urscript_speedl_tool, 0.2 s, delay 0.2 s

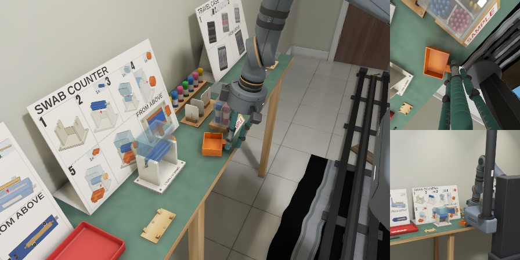R 105 608 737, -18 98 2, 60 9 80, 26. Camera 636, -1 61 80, 100 1 0

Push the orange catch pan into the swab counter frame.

speedl(in_tool([-0.029, -0.204, -0.015, -0.06, 0.00, 0.28]), a=5)
rq_move(229)
